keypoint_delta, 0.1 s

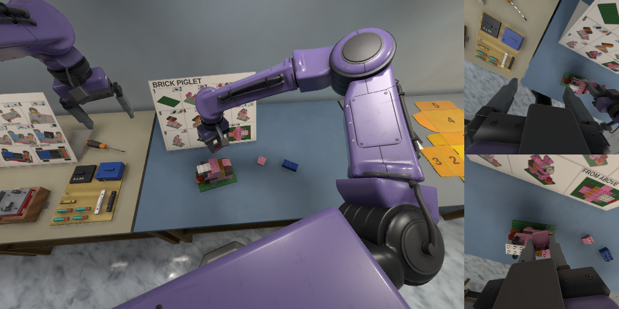R -61 548 387, 0 100 0, 80 0 60, 30. L -329 355 346, 0 100 0, 92 0 38, 94. Base. Camera 694, 0 84 54, 100 0 0

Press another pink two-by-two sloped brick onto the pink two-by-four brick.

R487506474502500515498500482 L500500500 B500500500
